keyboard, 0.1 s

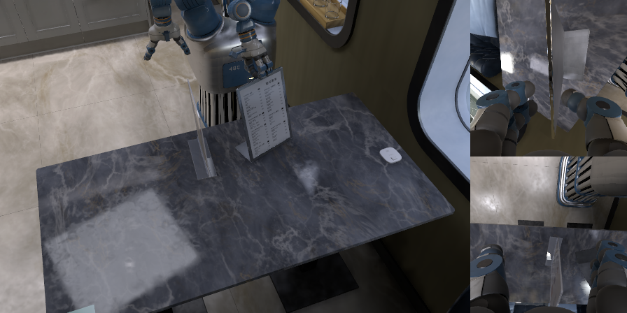R -249 915 1393, 0 100 0, 94 0 34, 115, tips 0 -72 116, 15 70 117, -15 70 117. L 80 945 1309, 31 87 -39, -55 50 68, 32, tips 0 28 116, 15 -26 118, -15 -26 118. Camera 2009, 0 72 69, 100 0 0

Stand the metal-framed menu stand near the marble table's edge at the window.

L> d2 f12 s3 x17 thumb 0 0 -1
